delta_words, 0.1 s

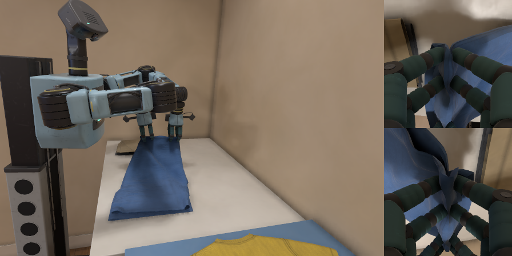R -182 339 1032, 16 97 19, -24 -15 96, 4, tips 18 -11 128, 19 9 129, -19 8 128, -19 -7 128. L -62 342 1059, -4 99 14, 24 14 -96, 4, tips 18 10 128, 19 -9 128, -19 -9 128, -19 9 128. Base. Camera 492, 2 26 97, 100 -7 0

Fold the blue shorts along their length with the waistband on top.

R left 4 up 22 away 13 tipaway 2 tipleft 1 close 4t500517492i500475484m500475485r500524485 L left 4 up 21 away 13 tipaway 2 tipleft 1 close 4t500484492i500526484m500525484r500474484 B500500500
